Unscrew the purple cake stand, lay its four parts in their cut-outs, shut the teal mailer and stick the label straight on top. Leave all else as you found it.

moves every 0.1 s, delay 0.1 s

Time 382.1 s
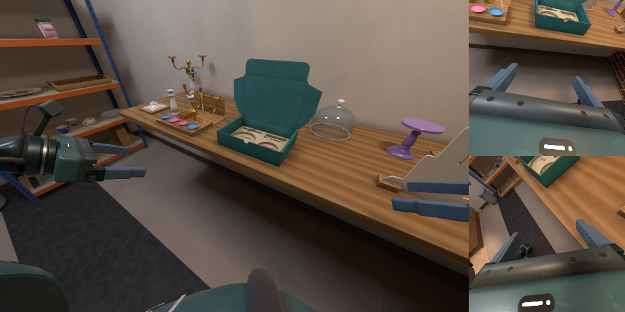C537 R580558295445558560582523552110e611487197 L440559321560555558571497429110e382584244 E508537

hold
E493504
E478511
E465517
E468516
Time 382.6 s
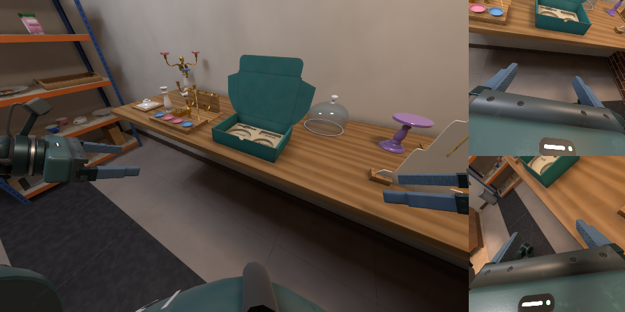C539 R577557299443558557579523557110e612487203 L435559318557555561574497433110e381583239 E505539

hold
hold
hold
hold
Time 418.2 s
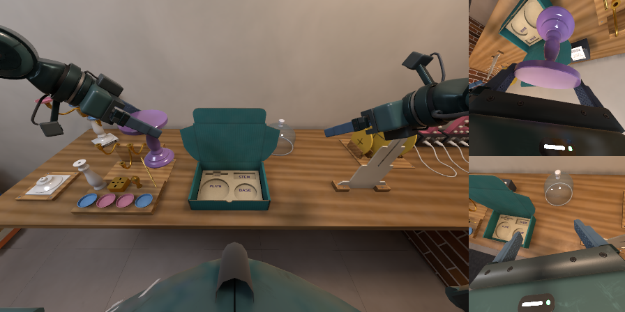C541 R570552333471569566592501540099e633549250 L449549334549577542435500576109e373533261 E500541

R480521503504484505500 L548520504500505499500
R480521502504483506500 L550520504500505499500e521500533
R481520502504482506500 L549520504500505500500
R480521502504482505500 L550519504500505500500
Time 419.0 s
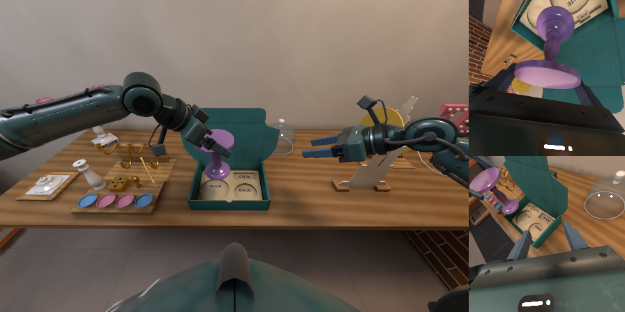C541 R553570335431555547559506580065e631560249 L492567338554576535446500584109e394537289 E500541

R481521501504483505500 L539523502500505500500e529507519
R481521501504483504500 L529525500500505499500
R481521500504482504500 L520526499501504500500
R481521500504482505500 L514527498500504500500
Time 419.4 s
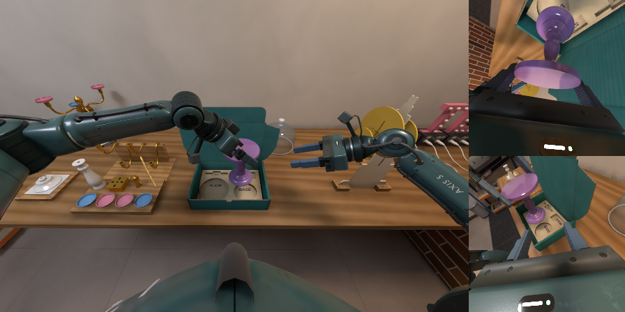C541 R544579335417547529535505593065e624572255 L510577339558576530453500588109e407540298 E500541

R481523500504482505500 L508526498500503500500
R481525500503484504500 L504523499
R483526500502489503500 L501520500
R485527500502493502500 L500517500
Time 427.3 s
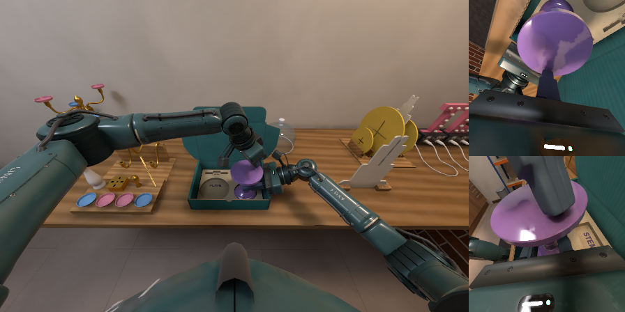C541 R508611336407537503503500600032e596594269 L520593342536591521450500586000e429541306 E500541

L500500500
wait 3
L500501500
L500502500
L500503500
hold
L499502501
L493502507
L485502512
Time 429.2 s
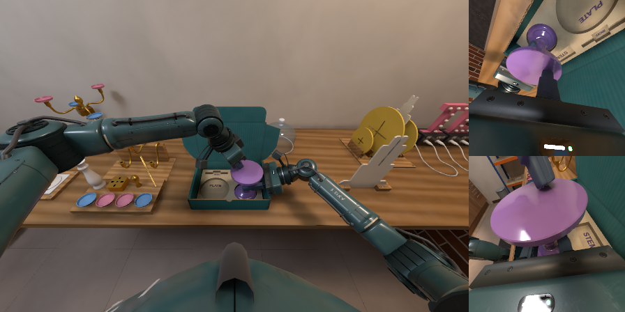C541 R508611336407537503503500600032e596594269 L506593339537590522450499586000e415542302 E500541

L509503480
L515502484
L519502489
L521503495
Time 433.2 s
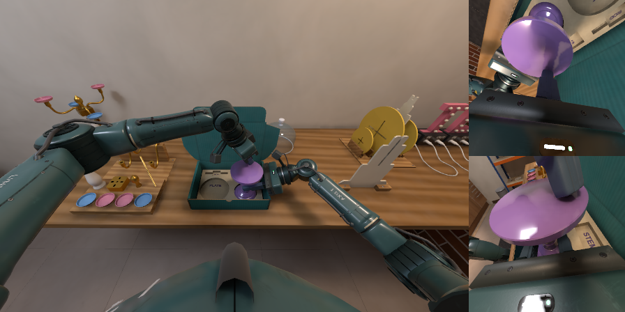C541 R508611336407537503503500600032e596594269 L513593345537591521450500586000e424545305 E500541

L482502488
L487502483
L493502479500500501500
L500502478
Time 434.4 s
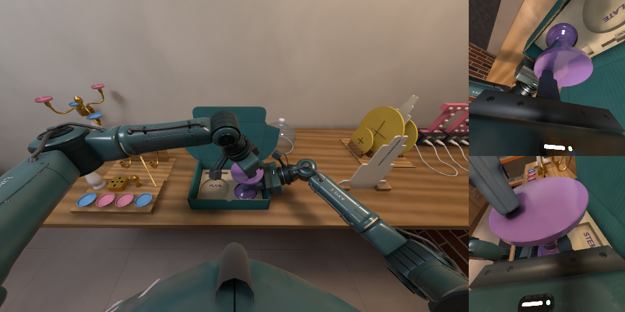C541 R508611336407537503503500600032e596594269 L517593332536591522449499586000e423546305 E500541

L507502521
L500502522
L493502521
L487502518
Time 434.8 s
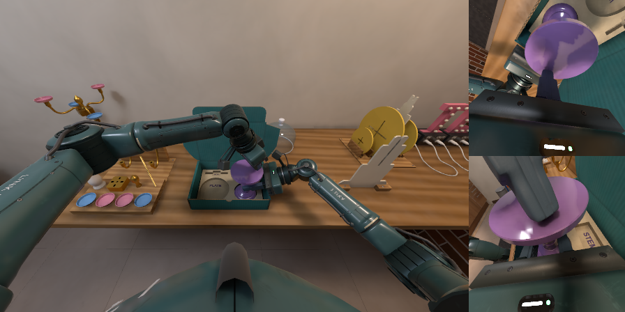C541 R508611336407537503503500600032e596594269 L520593340536591521450500586000e428546306 E500541

L482502514
L479502507
L478502500500500500500
L479502493
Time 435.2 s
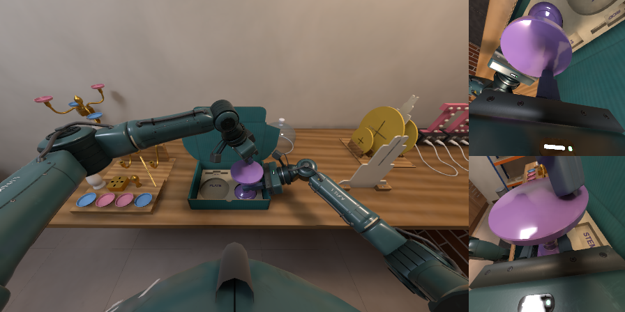C541 R508611336407537503503500600032e596594269 L513593345536591522449500586000e424547305 E500541

L482502487
L487502483
L493502480
L499503478
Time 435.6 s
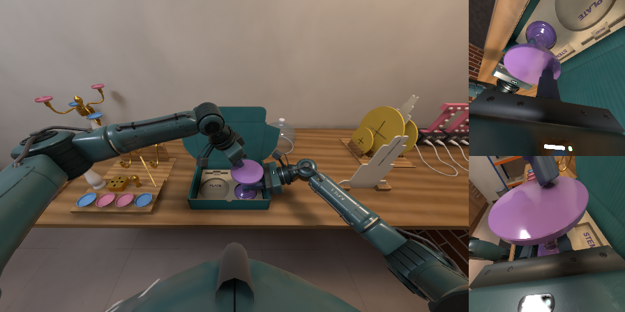C541 R508611336407537503503500600032e596594269 L506592341537590522449500586000e416548302 E500541

L506503479
L512503481
L517503486
L521503492
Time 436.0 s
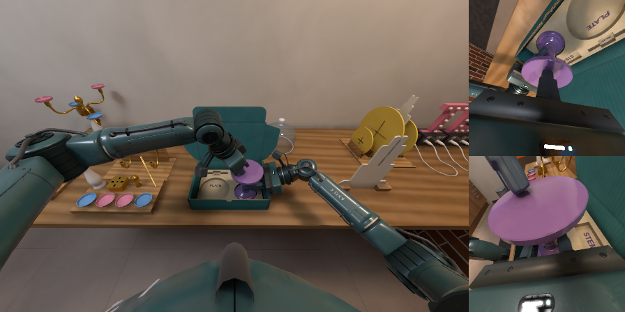C541 R508611336407537503503500600032e596594269 L508592332537590522449499586000e415548302 E500541

L522503499
L521503506
L518502513
L513502518
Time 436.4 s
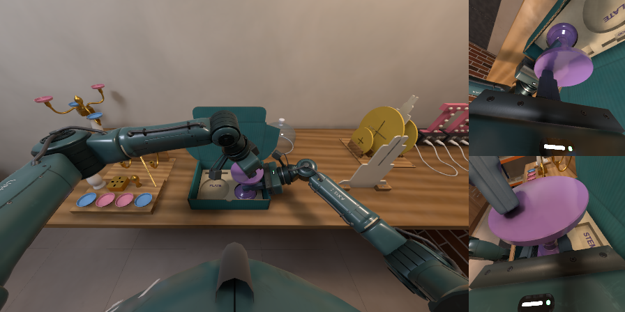C541 R508611336407537503503500600032e596594269 L517592331536591522449500586000e423548305 E500541

L507502521
L500502522
L493502521
L487502518
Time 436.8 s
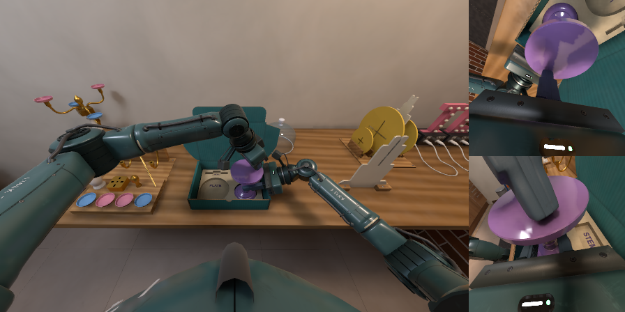C541 R508611336407537503503500600032e596594269 L520592340536591522450500586000e429548306 E500541

L482502513
L479502507
L479502500
L479502494
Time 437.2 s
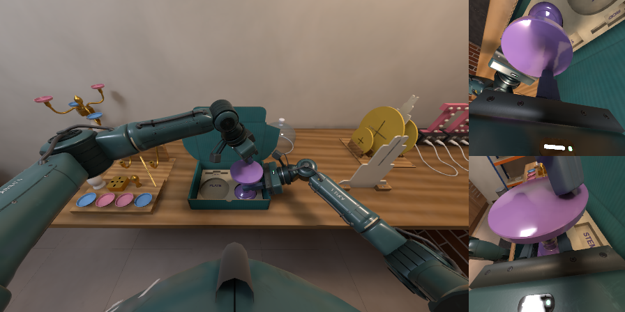C541 R508611336407537503503500600032e596594269 L514592345537590522450500586000e424549305 E500541

L481502488
L486502483
L492502479
L499502478
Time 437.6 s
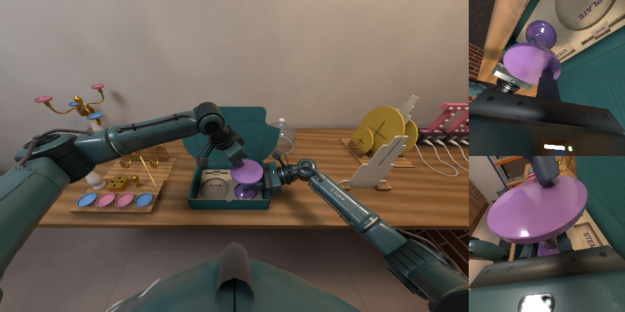C541 R508611336407537503503500600032e596594269 L506592341537590522449500586000e416549302 E500541

L502502482
L502502491
hold
hold
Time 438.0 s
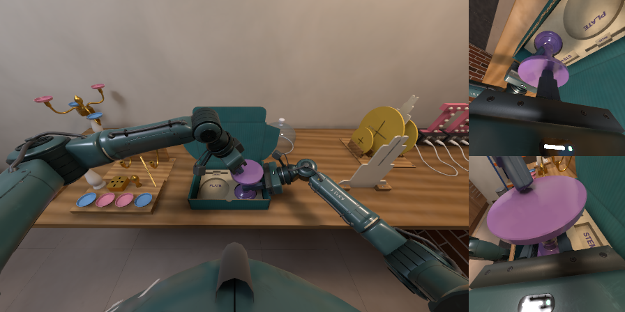C541 R508611336407537503503500600032e596594269 L506592334536590522449499586000e414550301 E500541

hold
L500495500499502502540
L500492500498505504540
L500493501498511509540
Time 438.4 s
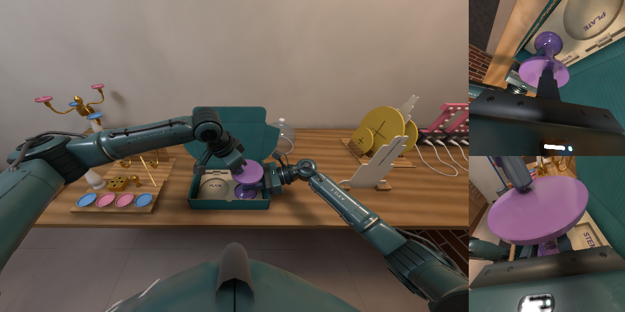C541 R508611336407537503503500600032e596594269 L506592334536591521450499587002e415549301 E500541

L500498502497516513540
L499501503496518515540
L498501503495519516540
L498500503495518515540
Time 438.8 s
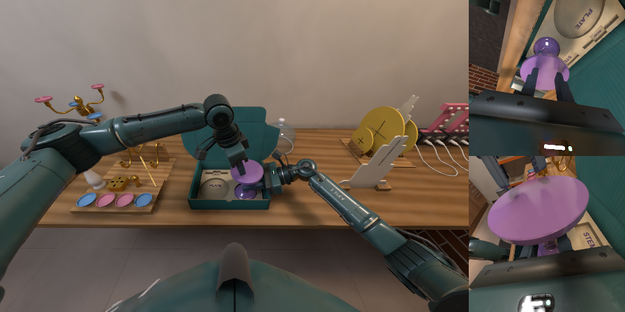C541 R508611336407537503503500600032e596594269 L506590335522597510470497595038e422544305 E500541

L499500503496517514540
L499500502497513511540
L499500502498509508540
L499500501500504504536
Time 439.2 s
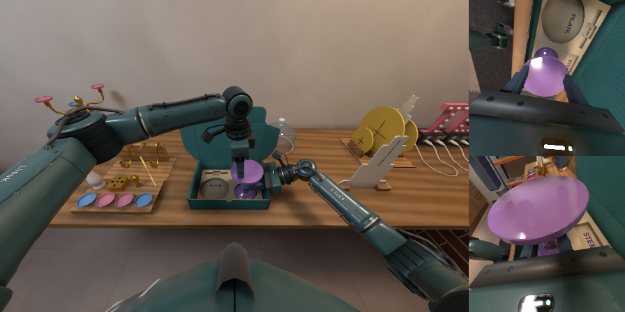C541 R508611336407537503503500600032e596594269 L505590336503600500495500600074e434540307 E500541

hold
L500500500500500500500
hold
hold
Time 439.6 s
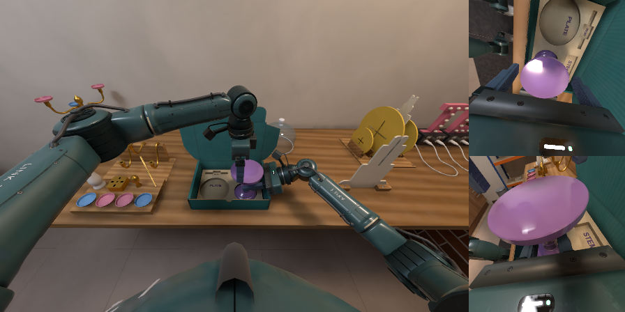C541 R508611336407537503503500600032e596594269 L505590336500600500499500600110e436539308 E500541

hold
hold
Re499495498 L500506500
L501510500
R500500500 L503511500
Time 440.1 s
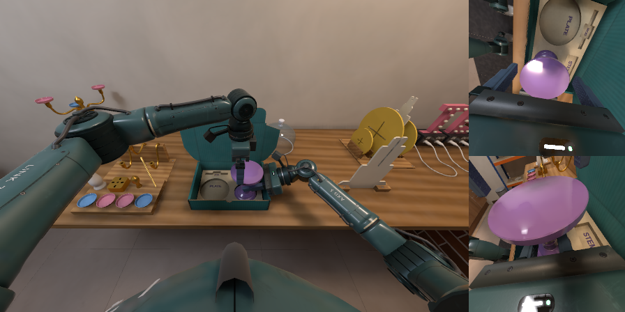C541 R508613336407537503503500600032e596595269 L505593336500600499499501600110e436541307 E500541

L505510500
L507505500
L509502500
L509500500
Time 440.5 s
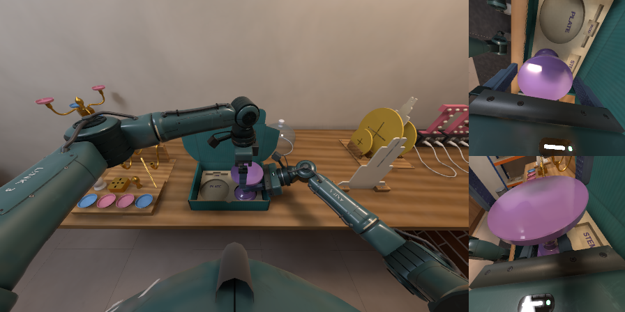C541 R508613336407537503503500600032e596594269 L507597336500600499499501600110e438543308 E500541

L508500500
hold
hold
L500500500500500500495
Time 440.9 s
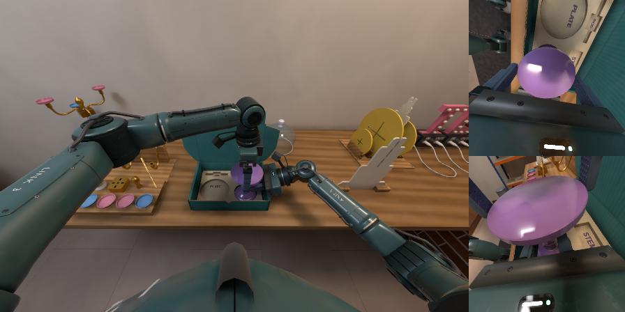C541 R508613336407537503503500600032e595594269 L510597336500600499499501600110e441543308 E500541

hold
L500500500500500500495
L500500500500500500504
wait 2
L500499500
L500497500
L500495500501500499500
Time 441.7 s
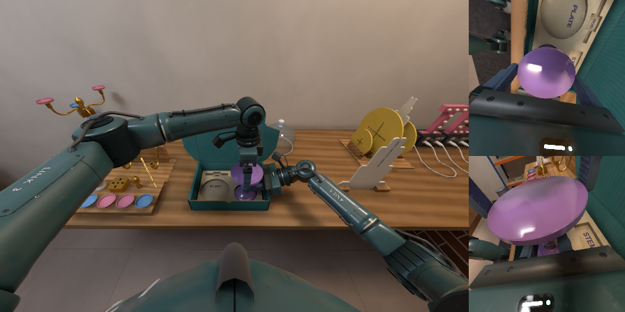C541 R508613336407537503503500600032e596594269 L510597336499600499499501600109e441543308 E500541

L500495500
L500495500
L500495501
hold
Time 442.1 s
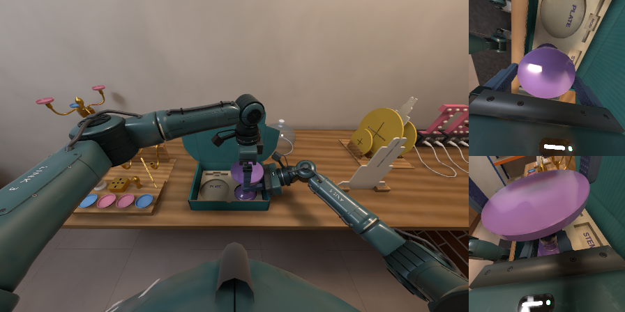C541 R508613336407537503503500600032e596594269 L510595336500600500499500600109e440542308 E500541

L500499500
hold
hold
L496492500
L490486501
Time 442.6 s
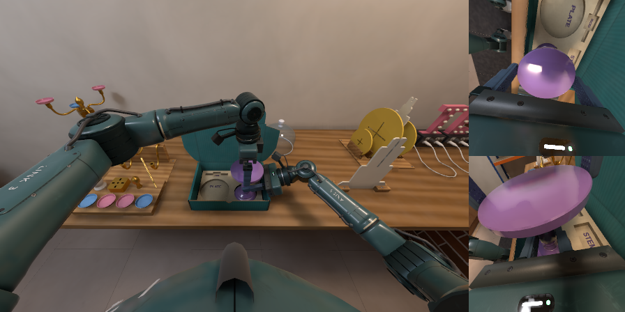C541 R508613336407537503503500600032e596594269 L510594336500600500499500600109e440542308 E500541

L475491502
L461498504
L452502505e457499492
L452505505
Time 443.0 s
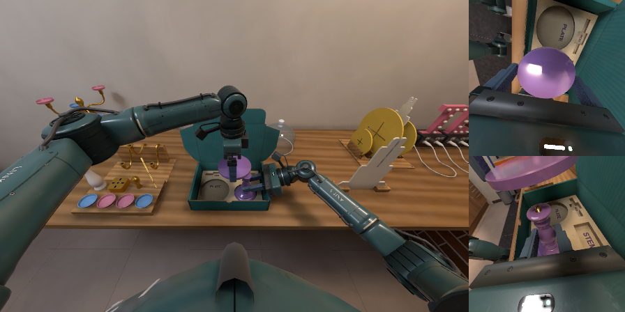C541 R508613336407537503503500600032e596594269 L497590338501600500499500600109e431540307 E500541

L459513504
L470521503
L483526502
L493528501
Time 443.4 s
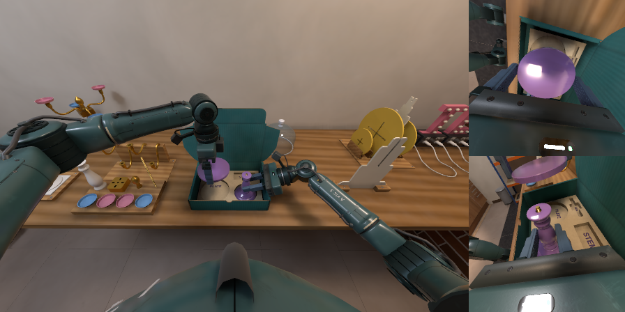C541 R508612336407537503503500600032e596594269 L481597339501600500499500600109e416542302 E500541

L498528501
L500527501
L501528500
L500528500
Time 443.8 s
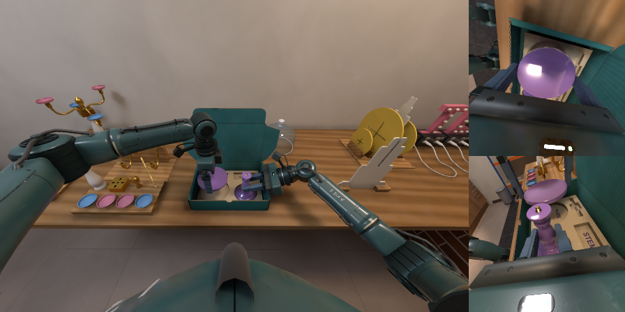C541 R508612336407537503503500600032e596594269 L480610339500600500499500600109e415549301 E500541

L500524500e502508499
L500519500
L500510500
hold
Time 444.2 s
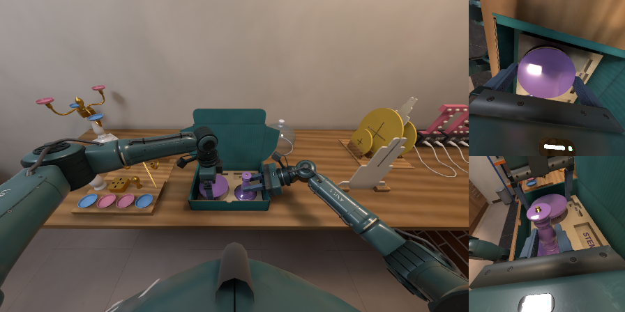C541 R508613336407537503503500600032e596594269 L480620339500600500499500600109e416553301 E500541

hold
L500499500
hold
L500501500
L501503500
L501505500
L500506500
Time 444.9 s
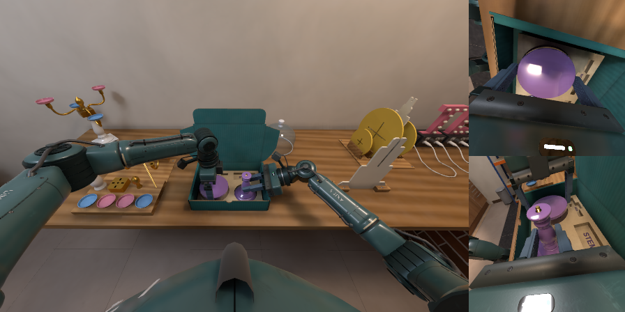C541 R508613336407537503503500600032e596594269 L480621339500600500499500600109e416554301 E500541

L500506500
L501505500
L501505500
L500505500
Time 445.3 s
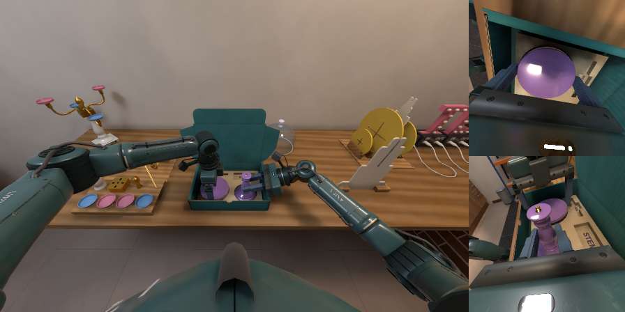C541 R508613336407537503503500600032e596594269 L480623339500600500499500600109e417555301 E500541

L500505500
L500504499
L500500500
hold
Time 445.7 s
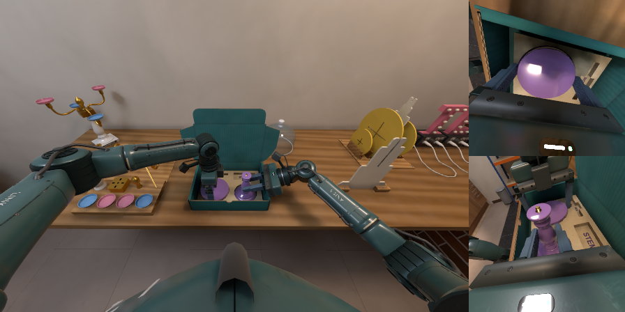C541 R508613336407537503503500600032e596594269 L480625340500600500499500600109e417556301 E500541

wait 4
R500500500500500500510 L500500500501500500510
R500500500500500500505
L500500499
hold
L500500500
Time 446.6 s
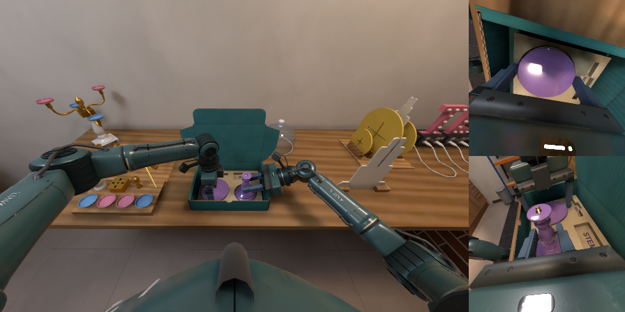C541 R508613336407537503503500600037e596594269 L480625339500600501499499600110e417556301 E500541

R500496500
R500489500
R500485500 L497496500
R500485500500500500495 L492489500
